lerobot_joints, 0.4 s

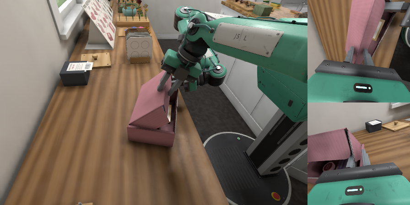R joints 94 30 -111 130 8 -105 114, 583 -113 910, 96 -16 -22, -17 -99 -3, 20. L joints 118 22 -107 101 93 -70 -24, 616 20 977, 38 -8 -92, -90 20 -39, 30. Torso joints 492. Base. Camera 740 443 1310, -15 -73 -67, -99 16 5
{"right_j1.pos": 93.8, "right_j2.pos": 29.5, "right_j3.pos": -111.3, "right_j4.pos": 129.7, "right_j5.pos": 8.3, "right_j6.pos": -105.2, "right_j7.pos": 113.7, "right_grip.pos": 18, "left_j1.pos": 118.4, "left_j2.pos": 21.8, "left_j3.pos": -107.2, "left_j4.pos": 100.7, "left_j5.pos": 93.5, "left_j6.pos": -70.0, "left_j7.pos": -23.9, "left_grip.pos": 27, "t1.pos": 491.9, "forward.pos": 0.0, "left.pos": 0.0, "turn_left.pos": 0.0}

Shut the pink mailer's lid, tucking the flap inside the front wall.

{"right_j1.pos": 98.2, "right_j2.pos": 33.0, "right_j3.pos": -107.6, "right_j4.pos": 137.7, "right_j5.pos": 22.3, "right_j6.pos": -107.9, "right_j7.pos": 105.9, "right_grip.pos": 31, "left_j1.pos": 118.3, "left_j2.pos": 22.5, "left_j3.pos": -108.5, "left_j4.pos": 104.1, "left_j5.pos": 88.6, "left_j6.pos": -67.8, "left_j7.pos": -19.7, "left_grip.pos": 24, "t1.pos": 492.7, "forward.pos": -0.1, "left.pos": 0.1, "turn_left.pos": 0.0}
